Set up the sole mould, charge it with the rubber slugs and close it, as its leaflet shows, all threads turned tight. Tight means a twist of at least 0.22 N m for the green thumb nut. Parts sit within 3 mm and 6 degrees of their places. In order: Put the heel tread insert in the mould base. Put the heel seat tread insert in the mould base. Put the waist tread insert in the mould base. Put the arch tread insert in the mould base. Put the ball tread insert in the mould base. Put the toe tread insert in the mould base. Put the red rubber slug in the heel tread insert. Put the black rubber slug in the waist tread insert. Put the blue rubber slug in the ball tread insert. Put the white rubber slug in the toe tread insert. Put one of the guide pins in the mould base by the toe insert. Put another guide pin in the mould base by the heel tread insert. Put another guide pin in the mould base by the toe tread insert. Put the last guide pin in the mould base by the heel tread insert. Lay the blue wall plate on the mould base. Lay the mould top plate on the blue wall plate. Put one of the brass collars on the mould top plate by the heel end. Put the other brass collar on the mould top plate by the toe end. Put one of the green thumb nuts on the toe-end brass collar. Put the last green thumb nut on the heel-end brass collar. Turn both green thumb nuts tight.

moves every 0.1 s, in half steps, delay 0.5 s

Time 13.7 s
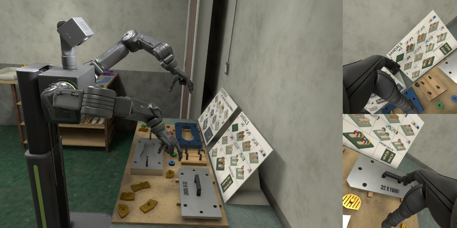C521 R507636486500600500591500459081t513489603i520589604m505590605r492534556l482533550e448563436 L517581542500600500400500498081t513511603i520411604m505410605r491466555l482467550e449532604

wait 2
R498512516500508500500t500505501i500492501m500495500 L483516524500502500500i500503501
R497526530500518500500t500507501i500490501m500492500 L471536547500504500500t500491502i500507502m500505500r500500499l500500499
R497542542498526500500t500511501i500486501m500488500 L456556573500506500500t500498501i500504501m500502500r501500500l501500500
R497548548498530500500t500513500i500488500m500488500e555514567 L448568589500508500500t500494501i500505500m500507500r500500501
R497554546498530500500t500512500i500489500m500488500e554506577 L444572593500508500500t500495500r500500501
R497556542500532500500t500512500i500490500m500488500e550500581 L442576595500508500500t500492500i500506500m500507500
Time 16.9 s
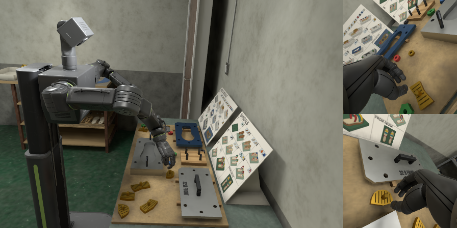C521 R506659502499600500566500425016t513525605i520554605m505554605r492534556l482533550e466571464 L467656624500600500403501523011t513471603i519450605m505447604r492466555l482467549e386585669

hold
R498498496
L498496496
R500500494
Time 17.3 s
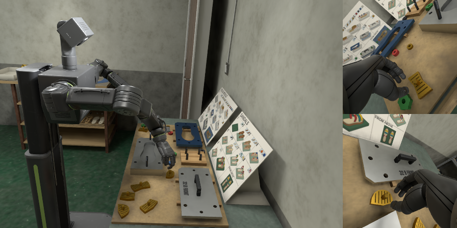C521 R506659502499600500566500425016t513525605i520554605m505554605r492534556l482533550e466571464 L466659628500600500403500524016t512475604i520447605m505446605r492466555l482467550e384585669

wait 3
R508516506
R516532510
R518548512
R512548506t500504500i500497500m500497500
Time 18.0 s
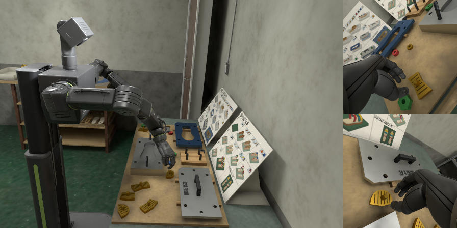C521 R507659501499600500566500425016t513525605i520554605m505554605r492534556l482533550e466571464 L466659627500600500403500524016t512475604i520447605m505446605r492466555l482467550e384585669

R504536502500500498500t500506500i500495500m500495500
Rt500506500i500495500m500494500
Rt500506500i500495500m500494500
Rt500501500i500495500m500494500
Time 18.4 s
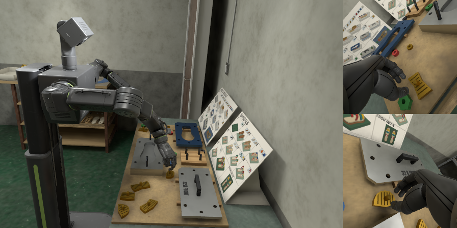C521 R508662503499600500566500425016t513525605i520554605m505554605r492534556l482533550e466572465 L466659627500600500403501524016t512475604i520447605m505446605r492466555l482467550e384585669

Rt500504498i500498499m500498498r500500499
Rt501509496i499497498m500497497r500500498l500500499
Rt501515495i499496498m500496497r500500497l501500498
R498494498500498500500
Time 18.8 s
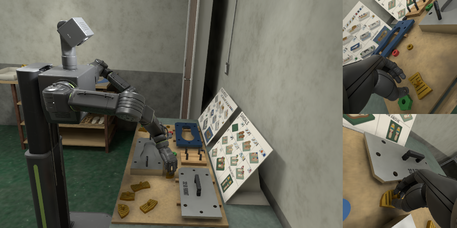C521 R510668503500600500566500425007t513529605i520550606m505549606r492534556l482533550e467578468 L466659627500600500403500524016t512475604i520447605m505446605r492466555l482467550e384585669

R498474498500490500500t501512496i499494498r500500498l501500498e496476492
R498450502500480500500r500500498l500500498e492458484
R492430516500456500500m499494497r500500498l500500498e487440474
R481426534500434500500r500500498l500500498e483436472
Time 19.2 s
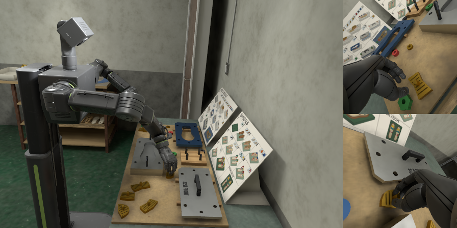C521 R510668503500600500566500425005t513530604i520548605m505547605r492534555l482533549e467578468 L466659627500600500403500524016t512475604i520447605m505446605r492466555l482467550e384585669

R465444565500416500500e486446484
R452468591500410500500r500500498l500501498e494478494
R444488611500408500500e502508500
R439496619500408500500e506530500
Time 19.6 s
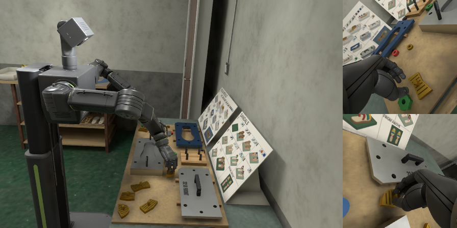C521 R510664504500600500571500429004t513532604i521549605m506548605r492534552l482533547e467575466 L466659627500600500403500524016t512475604i520447605m505446605r492466555l482467550e384585669

R439498619502408500500i498493497m500496498r500501498l500501499
R439498621502408500500
R437498621502408500500
R437498621502408500500e513496554
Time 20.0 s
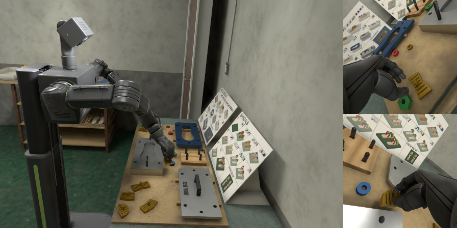C521 R504655515500600499595500468003t513532604i521549605m505546605r492533550l482533545e465566463 L465659627500600500403500524016t512475604i520447605m505446605r492466555l482467550e384585669

R437498621502408502500e511488562
R439500617502408502500i498492497r499501499l500501499e511496562
R448504601502416502500e509516546
R458508579502430500500e509532530
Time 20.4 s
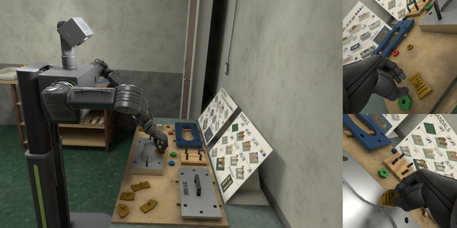C521 R495655534500600499598500520003t513532604i521549605m505546605r492534548l482535544e466570465 L466659627500600500403500524016t512475604i520447605m505446605r492466555l482467550e384585669

R475508549502454500500
hold
hold
hold
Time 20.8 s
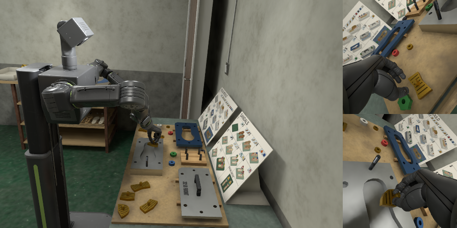C521 R485655554500600499575501566003t513532604i520549605m505546605r492535547l482535543e468569475 L466659627500600500403500524016t512475604i520447605m505446605r492466555l482467550e384585669

hold
hold
R496504494506500494500
R494508490510500490500
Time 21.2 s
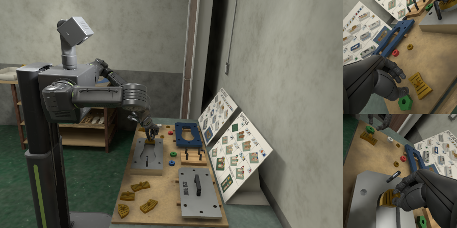C521 R481657563500600499555501583003t513532604i520549605m505546605r491535547l482536543e469572479 L466659627500600500403500524016t512475604i520447605m505446605r492466555l482467550e385584669

R494518490
R494522494506500494500 L496500496
R496524498 L492514484
R498522502 L491532474
R498516502t500510497m500497499r500501500 L491544474
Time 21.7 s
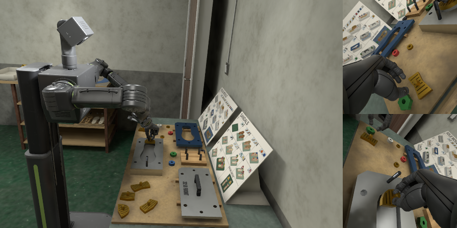C521 R481657563502600501555498583003t513532604i520549605m505546605r491535547l482536543e469573479 L466659627500600500403500524016t512475604i520447605m505446605r492466555l482467550e385584669

R498512502 L494546480
L496534490
R498502500 L496518494
hold
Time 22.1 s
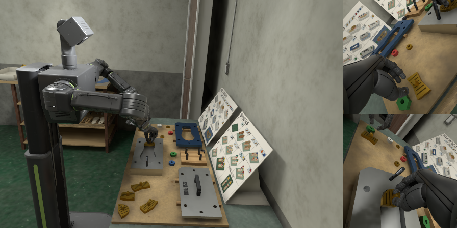C521 R480661562505600504555494583003t513532604i520549605m505546605r491535547l482536543e469580475 L465660626500600500403500524016t512475604i520447605m505446605r492466555l482467550e385584669

Rt501508497i498494498m500498499 Lt500497500i500501500m500503500
Rt500503499i499498499m500499499 Lt500495500i500504500m500505500
R498500498t500499500i500501500m500501500 Lm500506499
Rt500499500i501501500m500502500 Lt500496500i500504500m500501499
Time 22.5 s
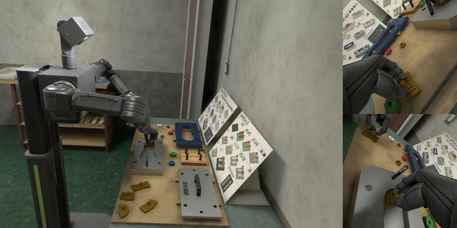C521 R480663562505600504555494583003t513532604i520549605m505546605r491536547l482536543e469582476 L465667623500600500403500524016t512475604i520447605m505446605r492466555l482467550e391584669

Rt500498500i500502500m500503500 Lt500496500i500504500
Rt500498500i500502500m500503500 Lt500498500i500504500
Rt500496500i500505500m500505500 Lt501497499i499501500m500503500
Ri500503500 Lt501493497i499503498m500505499r500500498l500500498
